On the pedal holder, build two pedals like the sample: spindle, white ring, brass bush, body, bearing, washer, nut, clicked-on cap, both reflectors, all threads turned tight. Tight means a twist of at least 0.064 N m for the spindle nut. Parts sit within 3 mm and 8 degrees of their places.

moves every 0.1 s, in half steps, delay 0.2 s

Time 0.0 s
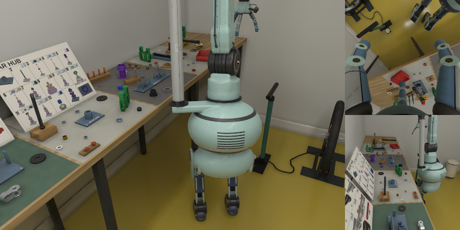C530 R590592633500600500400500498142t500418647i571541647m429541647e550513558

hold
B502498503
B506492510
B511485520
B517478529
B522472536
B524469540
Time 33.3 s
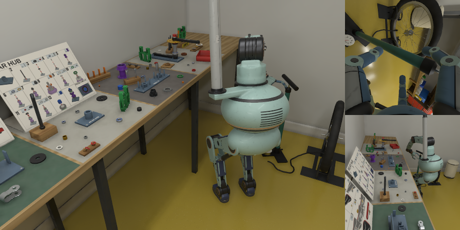C530 R682724709565567465533433434094t500445647i548527646m453527646e619618676

R418434497504486524500t500506500i494497500m505497500
R422428492504486524500t500512500i489494500m511494500
R426426488503488521500t500512500i489494500
R430424485502488521500t500511500i490494500m510494500
R431420483503488521500t500512500i490494500m510494500
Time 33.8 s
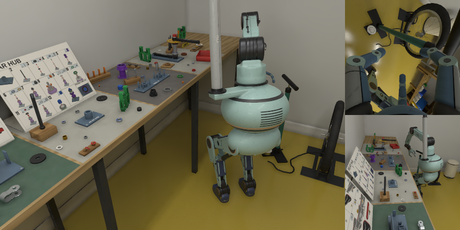C530 R659707708554581477556445437075t500455647i539523646m461523647e609584677

R431418481503488521500t500512500i490494500m510494500
R435418479502490519500t500513500i490494500m510494500
R438416478501490518500t500513500i490494500m510494500
R438416478501488518500t500511500i490494500m510494500
R440416477502490519500t500506500i496498500m504497500
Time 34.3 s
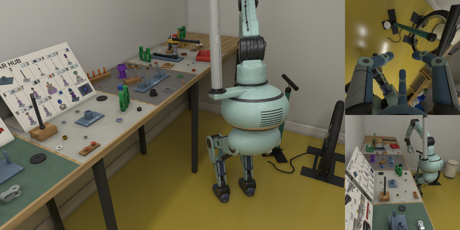C530 R640685703541590485571458443041t500473647i525515646m474515647e601557666

R440416477503490517500t500503500i496498500m505497500
R440416477503490517500t500503499i497498499m503498499
R439414479501488518500t500508497i491495496m510495496
R442414478501488518500t500503499i497498499m503498499
R442414478501490516500t500498501i500500501m500500501
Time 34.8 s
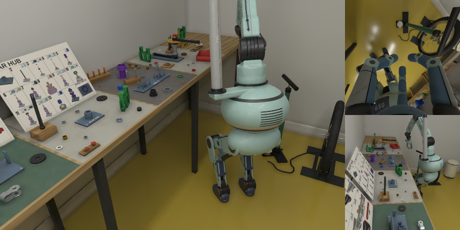C530 R623662697528596492582472450022t500482646i517510645m483510646e594535649

R442414478503490517500m497502502
R442412478502490519500
R443414480501490518500
R442414482501488518500
R442414482503488517500
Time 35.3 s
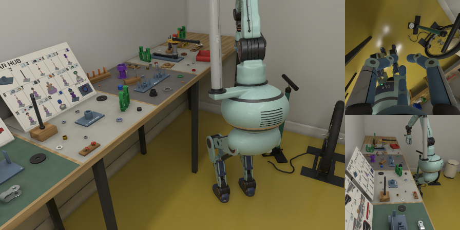C530 R607639691513599497590487459023t500481647i517510646m483510646e590521628

R440414481503490517500
R441416486500492513500
R440416487499494511500
R442424491
R448434493
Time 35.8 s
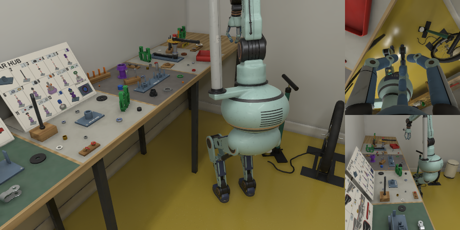C530 R590616687501600501594499467023t500480647i517510646m483510646e588515609

R455442497
R463454498
R478474499
hold
hold
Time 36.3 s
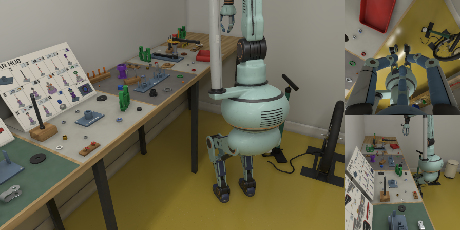C530 R579603685500600500594500467023t500480647i517510646m483510646e588513604

hold
hold
hold
R501500503
R500500504
hold
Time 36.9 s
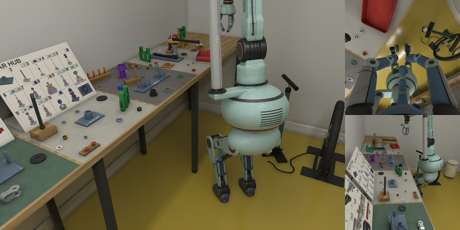C530 R579603686500600500594500467023t500480647i517510646m483510646e588513604

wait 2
B500500501
B501498506
B502495514
B504493522
B505490529
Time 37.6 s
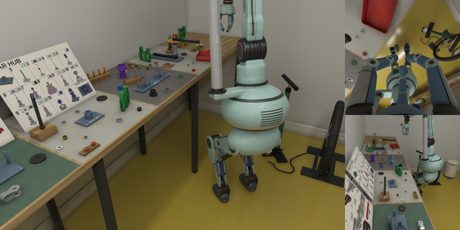C530 R578603686500600500595500468023t500480647i517510646m483510646e589514605

B506488536
B508486543
B509484549
B510481556
B511480560
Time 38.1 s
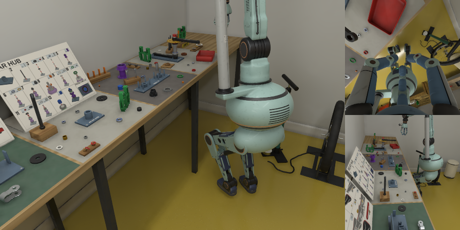C530 R572603689500600500598500481023t500480647i517510646m483510646e593514610

R502500501 B513478566
B514477570
B514476575
B514475578
B515474581
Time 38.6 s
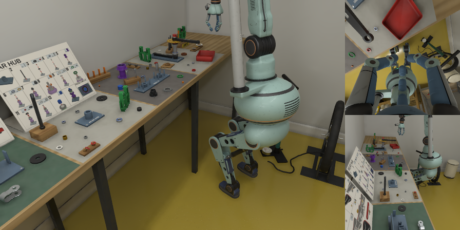C530 R558603692500600500600500505023t500480647i517510646m483510646e598514621

B516473582
B516473582
B516473583
B516473584
B516474582
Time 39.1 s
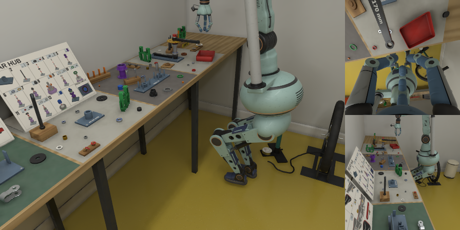C530 R541603690500600500594500535023t500480647i517510646m483510646e600514635

B516474580
B515475578
B514476575
B513477571
B513478568
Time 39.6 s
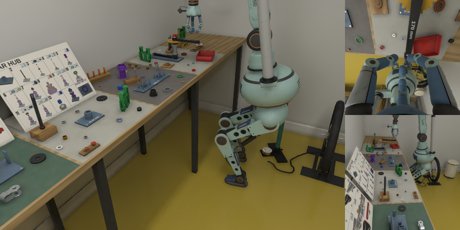C530 R525603684500600500579500562023t500480647i517510646m483510646e598514649

B512479563
B510481557
B509483551
B508485545
B507488537
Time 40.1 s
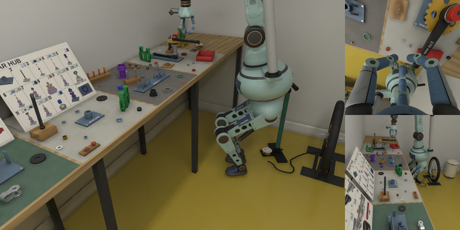C530 R514603675500600500562500579023t500480647i517510646m483510646e594514658

B506490531
B504492524
B502495516
B501497509
B501497502
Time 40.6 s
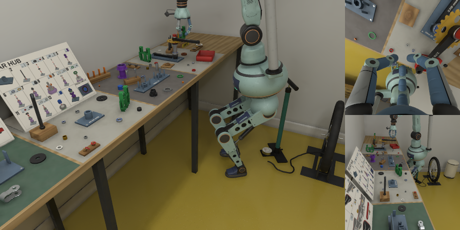C530 R510603670500600500551500586023t500480647i517510646m483510646e592514662

B503491500
B505483499
B506477500
B506477500
B504482500
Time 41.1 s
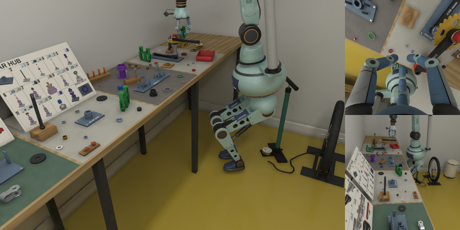C530 R508603674500600500551500586023t500480647i517510646m483510646e589514669

B502491500
R502500496
hold
hold
hold
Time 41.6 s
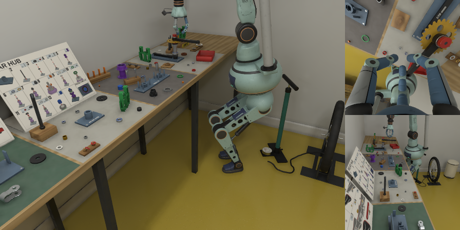C530 R506603681500600500551500586023t500480647i517510646m483510646e588514673

hold
hold
R494484522
R489470548500502500500
R484472577500506500500
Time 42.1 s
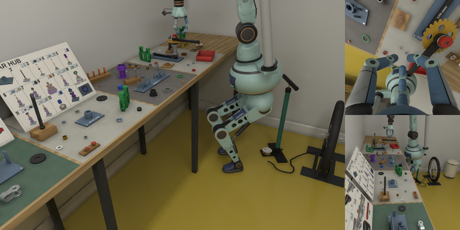C530 R506603681500600500551500586023t500480647i517510646m483510646e588514673

R480484596500506500500
R475498607500506500500
R475508612502506501500
R475516612502506501500
R476522610502506501500
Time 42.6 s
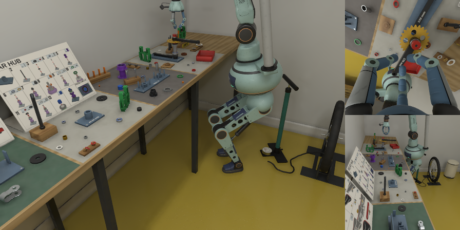C530 R501598705500600499555501584023t500480647i517510646m483510646e578516677

R476532608503506499500
R476542604503506499500
R476548604502506501500
R477548602502506501500
R477548597502506501500
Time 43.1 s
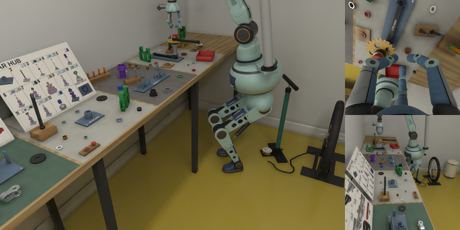C530 R494606734500600500559500580023t500480647i517510646m483510646e563524690

R478546591502504501500
R483538576502504501500
R487528556
R493514530
R498504508
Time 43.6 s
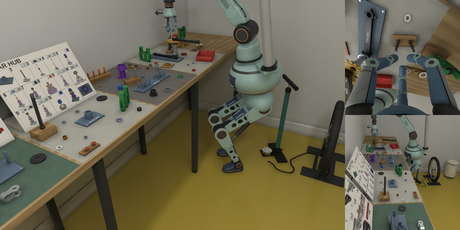C530 R489617758500600500563500577023t500480647i517510646m483510646e553534705

hold
hold
R500518509500502500500
R501540516
R502558514500502500500
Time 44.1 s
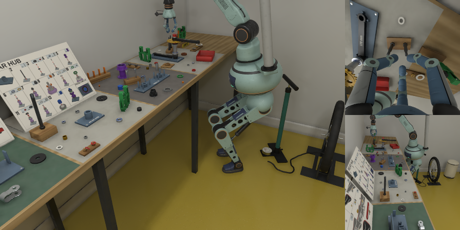C530 R489618761500600500563500577023t500480647i517510646m483510646e552536706

R502568505
R500564500
R501556498
R500542500
R500530500
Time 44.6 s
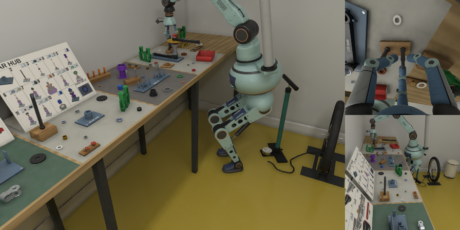C530 R489635763500600500564500577023t500480647i517510646m483510646e548540709

R500516500
hold
hold
Rt500506500i496498500m504498500
R500500500
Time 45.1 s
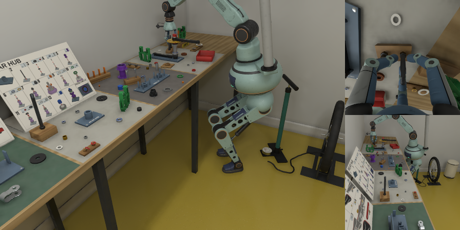C530 R489640763500600500564500577023t500480647i517510646m483510646e547541710

Rt500506500i496498500m504498500
Rt500506500i496498500m504497500
Rt500506500i496498500m504497500
Rt500506500i496497500m504497500
Rt500502499i499499499m502499499
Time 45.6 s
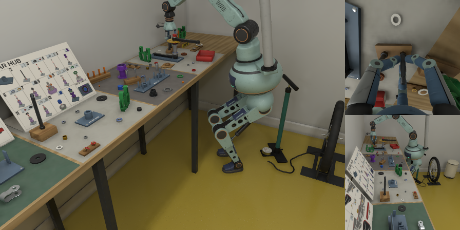C530 R489640763500600500564500577010t500489647i512507647m488507647e547541710

Rt500507496i491495495m509495495
Rt500513492i484490489m516491489
Rt500516490i480488486m520488486
hold
Ri481489487m519489487
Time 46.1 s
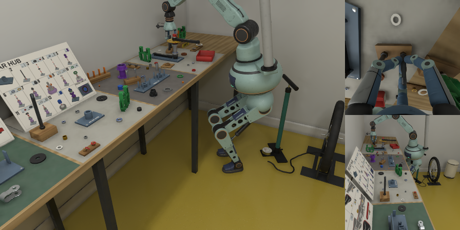C530 R489640763500600500564500577006t500491646i511506646m489506646e547541710

hold
hold
R500474500
R500442500
R501412498
R499394493
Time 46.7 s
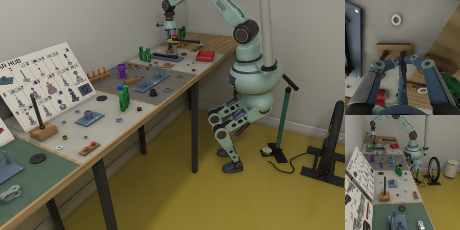C530 R489634763500600500564500577006t500492646i510506646m489506646e549539709

R497388472500496500500
R496390447500492500500
R492410421500488500500
R488432402500486500500
R487456386499482497500
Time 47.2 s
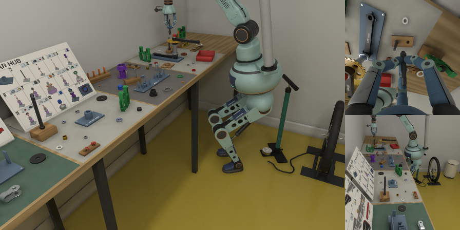C530 R488606752499600501560500580006t500492646i510506646m489506646e556530699

R486472379499482497500
R487482377498482499500
R487486377498482499500t500514492i481490487m520490487
R487492375498480499500
R487498377500480500500
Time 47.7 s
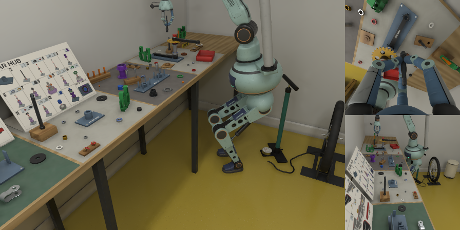C530 R484598720500600501546499589006t500492646i510506646m490506646e562523685

R486504374500480500500
R487510377497482501500
R487518377497482501500
R487524377498482499500
R487526377498482499500
